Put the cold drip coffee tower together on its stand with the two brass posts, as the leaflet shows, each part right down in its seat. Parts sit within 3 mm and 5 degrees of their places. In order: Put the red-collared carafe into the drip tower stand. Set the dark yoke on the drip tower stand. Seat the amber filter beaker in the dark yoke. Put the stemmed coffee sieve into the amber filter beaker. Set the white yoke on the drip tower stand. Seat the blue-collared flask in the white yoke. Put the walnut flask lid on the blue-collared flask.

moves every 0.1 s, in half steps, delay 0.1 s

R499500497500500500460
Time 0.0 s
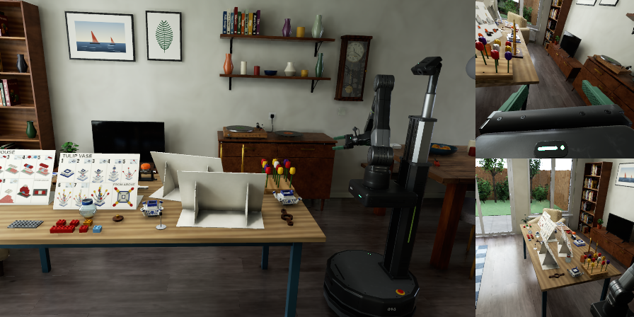C515 R668612788412526540528462588110e715507734

R487500489498498499460
R467500475497492496460
R442500459496486494500
R420502446493482492500
R409502436491480491472
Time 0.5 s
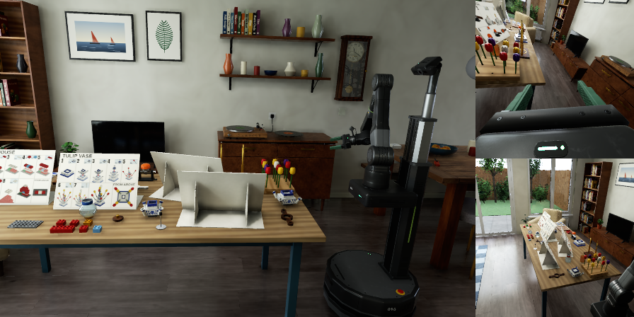C515 R659612782410529533521464591081e711506731

R406502432492478489500
R404502432493476488500
R404502432493476488500
R406502432494478490500
R406502432494478488500
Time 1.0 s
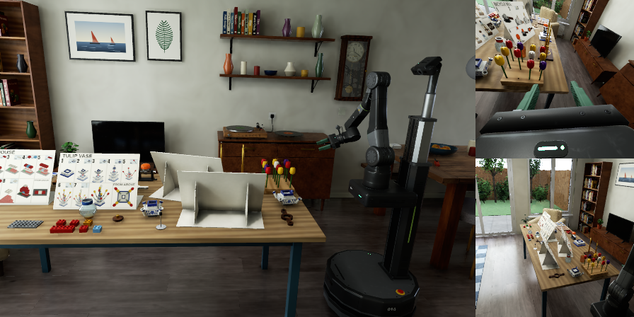C515 R634613764409541511498470595063e701503721

R406504432494480488500
R406502432494480488500
R408502433495482487500
R407502435495482487500
R407502435495484487500
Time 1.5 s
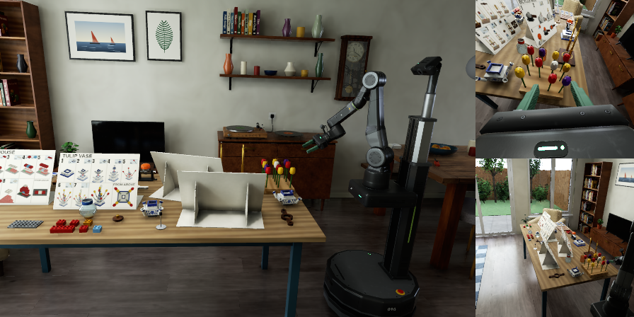C515 R609614746414551493478475594063e692503714

R409504436497486488500
R409504436498488486500
R409506436498488486500
R409510436498488486500
R410514439497490488500
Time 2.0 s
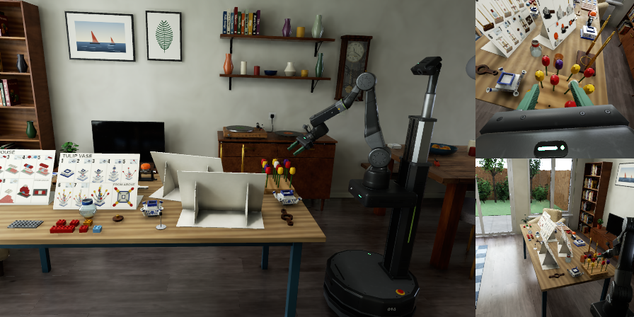C515 R584615729423561482464482591063e680505710

R412516439499492488500
R412520438500494487500
R412522438500494487500
R412526439500496487500
R414528443500496487500
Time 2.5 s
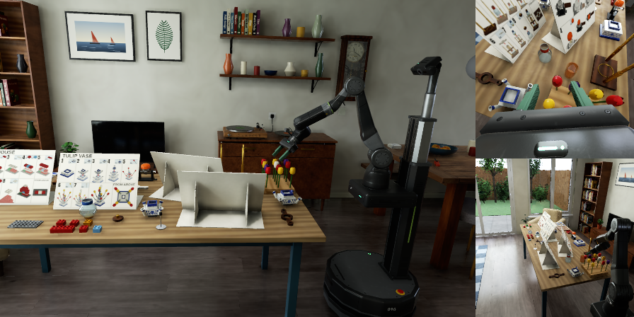C515 R559621712433570476455488588063e662511705

R415530441500496487500
R417534442500498487500
R417538442500498487500
R416538444500498487500
R416538444500500487500
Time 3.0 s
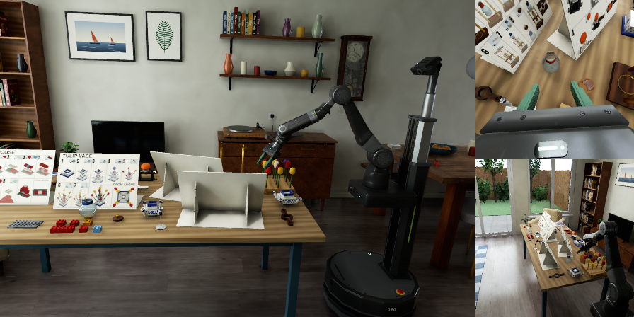C515 R536631696444579474451494587063e641523697

R420538446499500488500
R423536447499500488500
R438530459500500491500
R457520470501500494500
R477510484
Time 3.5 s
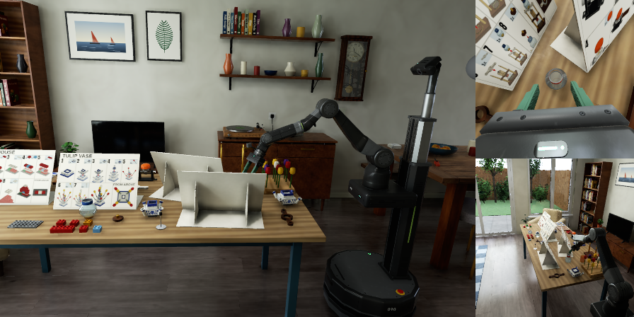C515 R516640683454585474451500587063e623541690

hold
hold
hold
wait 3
R502496501
hold
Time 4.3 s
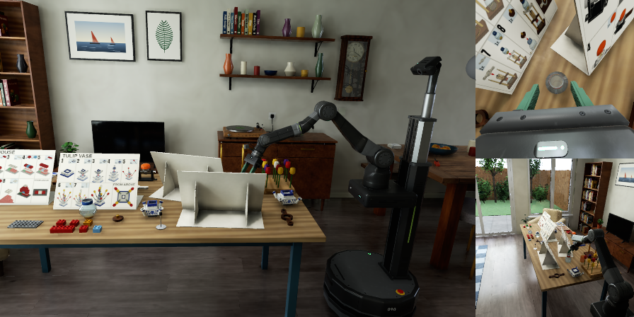C515 R514641682454585474451500587063e621544688

hold
R503498499
hold
R501502498
R496516498
R492532498
R487544496
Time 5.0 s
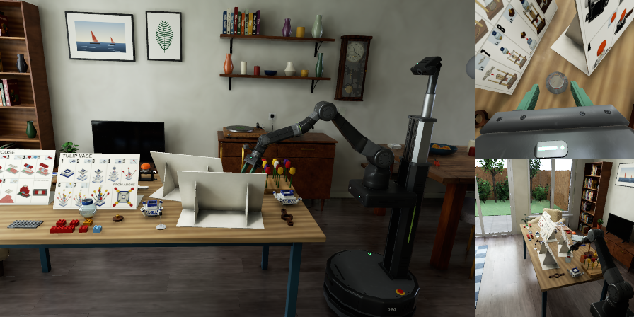C515 R513643682454585474451500587063e620545688

R485550495
R486548493
R486542493
R489530495
R495518497
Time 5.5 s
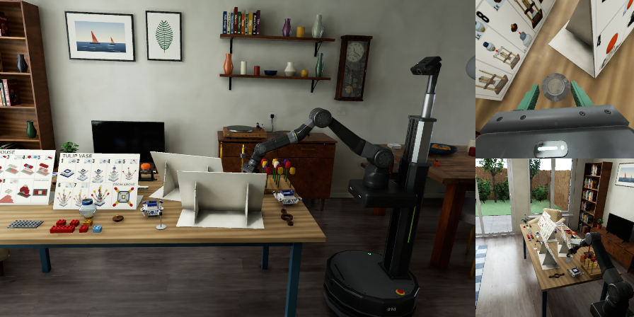C515 R509655680454585474450500587063e614555687

R499506497
R501500498
hold
R502498501500498500467
hold
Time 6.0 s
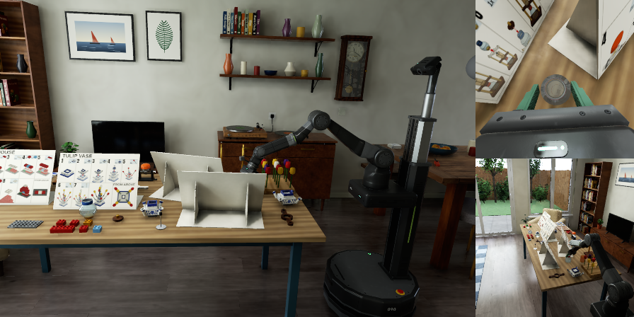C515 R508658679454585474450500587063e613557687

hold
hold
hold
hold
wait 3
R502488501e498492499
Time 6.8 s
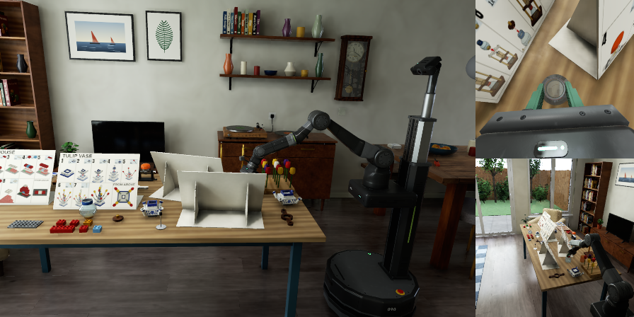C515 R508658680454585474450500586041e613557687

R502474501e498478499
R502456501e500462500
R502444501e502454501
R502442501e502452501
R502450501e500456500
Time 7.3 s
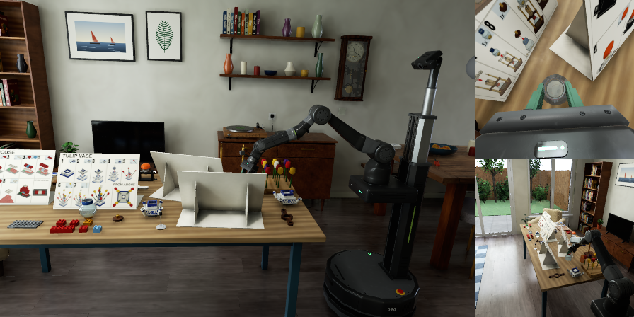C515 R508648680454585474450500586041e613550687

R503454499e498458499
R503454499e498458499
R503456499e498460499
R502466501e496466500
R502482501
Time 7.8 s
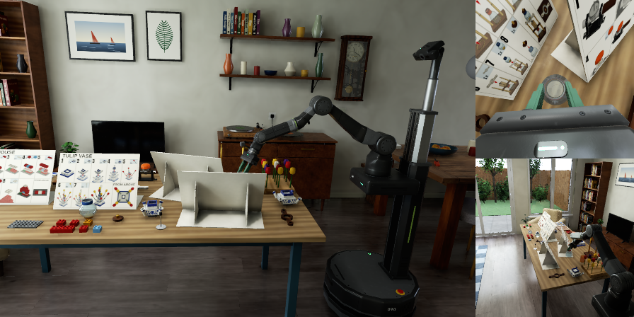C515 R508637680454585474450500586041e613537687

hold
hold
hold
hold
R512480512500498500500
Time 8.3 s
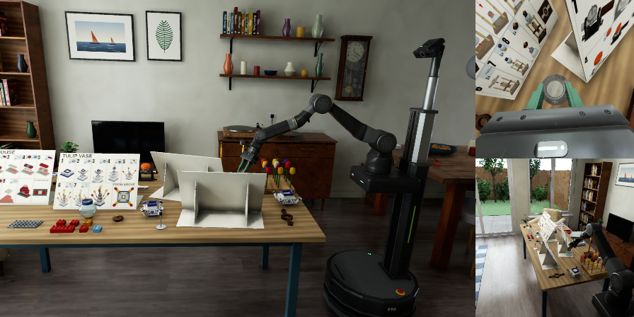C515 R508636680454585474450500586041e613535687

R523462527500494500500
R536442546499490502500
R546432556500488500500
R549422564500486500500
R551422565498486499500
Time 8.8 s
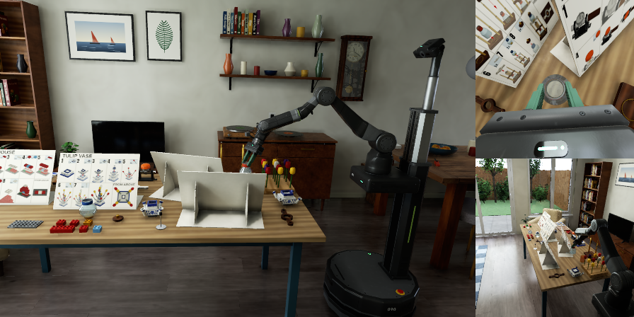C515 R516623690456585470444500583041e619525693

R554424568498486499500
R555426569500486500500
R556430572500488500500
R559440575500488500500
R564460580501490498500
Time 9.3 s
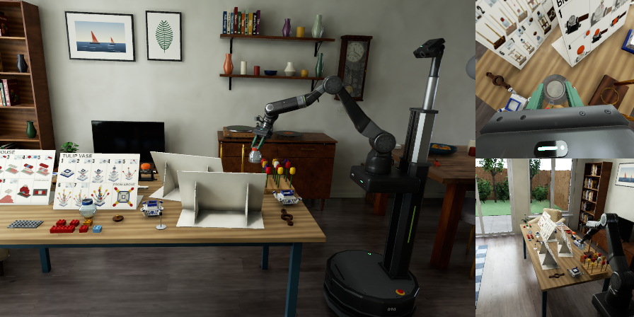C515 R530604709460585465434500575041e631510704

R566478585501492498500
R566490588500492500500
R568494589500492500500
R570496589500494500500
R568498589500496500500
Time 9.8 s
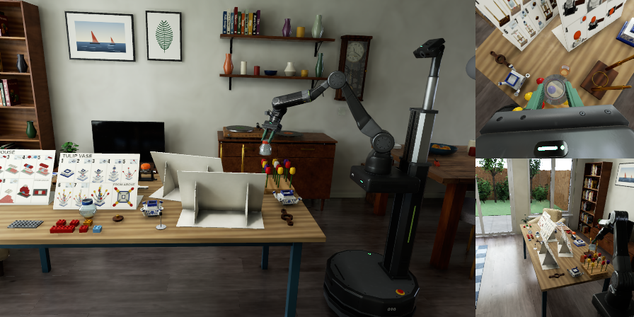C515 R547600732463585462428500570041e641504716

R566498585500496500500
R560498578500496500500
R549498559
R533498538501498498500
R516498517
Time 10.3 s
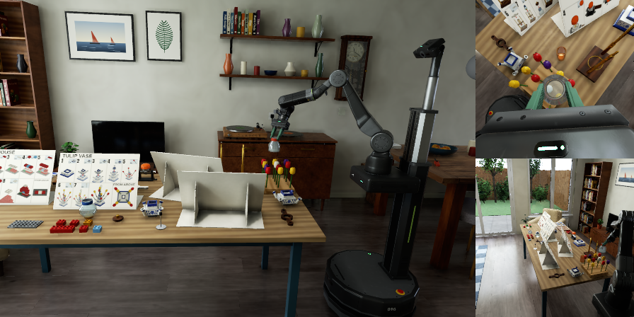C515 R562600753464585460426501567041e647502727

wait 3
R503496499
hold
R504496497
hold
hold
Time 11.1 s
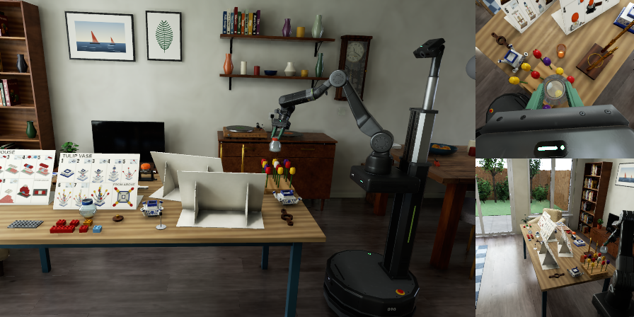C515 R563600754465585461426501567041e648502728

hold
B500499501
B500495503
B500489506
B500482510
B499476514
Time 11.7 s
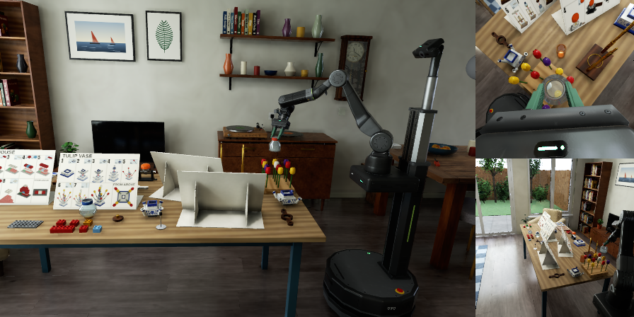C515 R563600755466585460425501566041e647502729

B499471517
B500466520
B500461523
B500456526
B500451528
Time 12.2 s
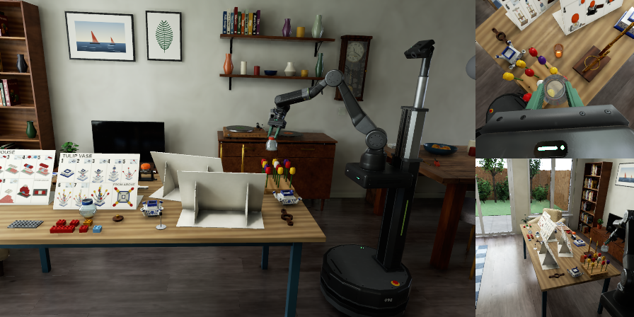C515 R558600761469585458420501561041e644502740

B500446531
B500442533
B500439536
B500436538
B500433539
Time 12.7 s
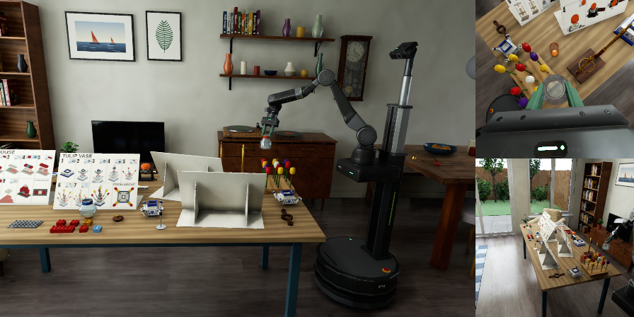C515 R548600770474585454414501550041e637502760

R503496499 B500430540
B501428542
B501427543
B501426543
B501426543
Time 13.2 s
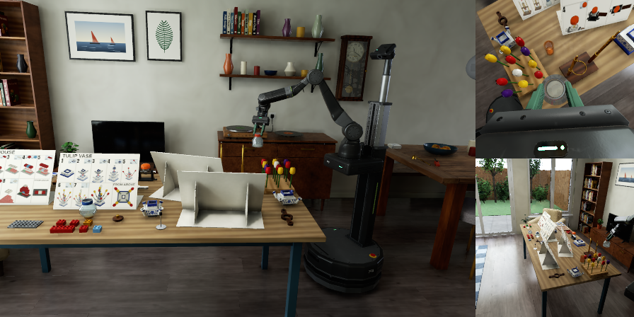C515 R535600781482585451407501536041e625502784

B501426543
B501426543
B501426543
B500428542
B500430541
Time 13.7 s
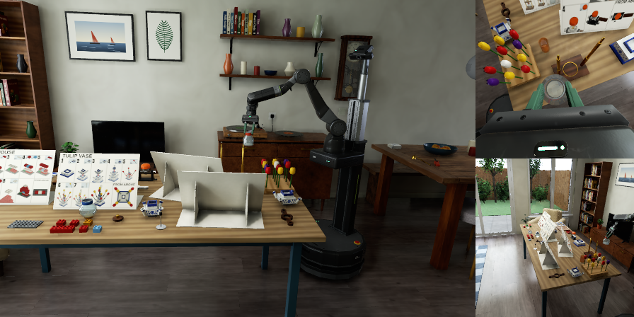C515 R520600789490585448402501521041e608502806

B500432540
B501435538
B501438536
B500442534
B500446532
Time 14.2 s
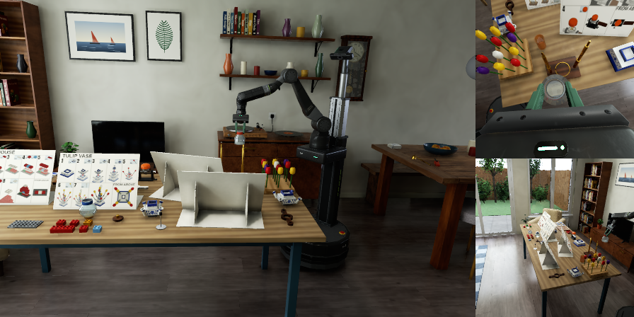C515 R506600794497585448400501507041e590502824

B500450529
B500455526
B499460524
B499465521
B500470517
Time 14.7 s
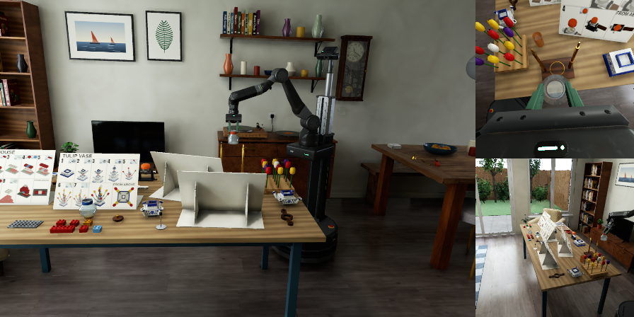C515 R495600796503585448400501496041e575502835

B500475514
B500481511
B499487508
B500494504
hold
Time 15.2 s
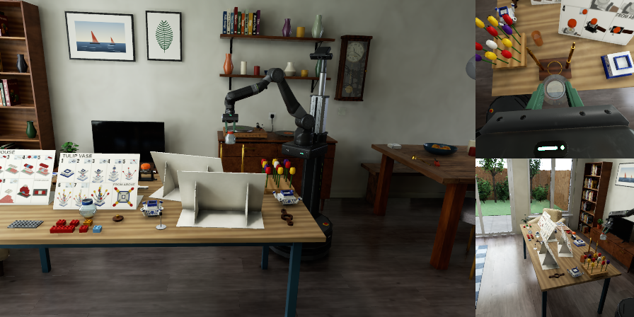C515 R491600797505585448400501492041e568502840

hold
hold
hold
R503514488
R507534472
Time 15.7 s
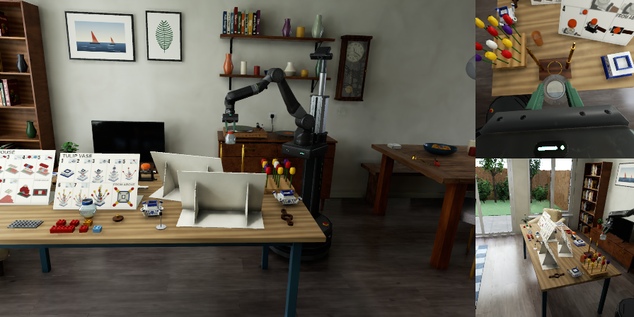C515 R491600796505585448400501492041e568502840

R509556453
R510568443
R513576437
R511578436
R512580435
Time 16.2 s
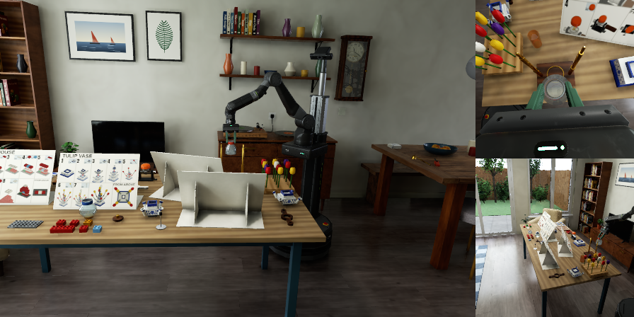C515 R493618782505585448400501492041e563509832

R512580435
R512578439
R510576447
R508566461
R506556478
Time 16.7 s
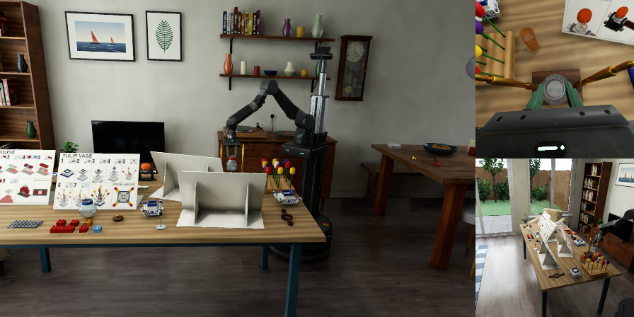C515 R495640766505585448400501492041e556522819

R504546491
R503536499
R502518501
R502504501
hold
